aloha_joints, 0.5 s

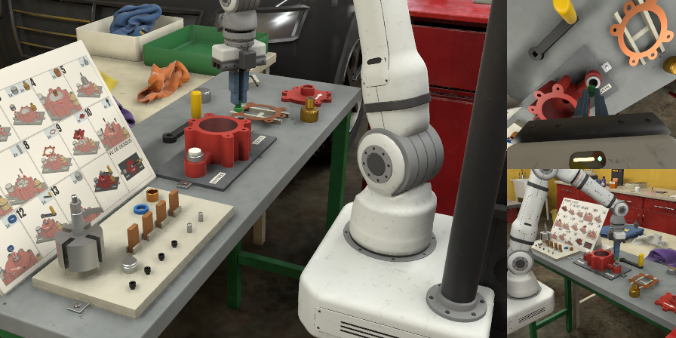R joints 28 13 112 1 55 5, 459 -213 86, 0 1 -100, -56 -83 -1, 10. Torso joints 441. Camera -95 989 558, 35 -83 -44, -92 -40 1
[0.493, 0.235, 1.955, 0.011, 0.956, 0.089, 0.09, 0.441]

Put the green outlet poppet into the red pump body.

[0.502, 0.260, 1.965, 0.005, 0.918, 0.084, 0.00, 0.441]
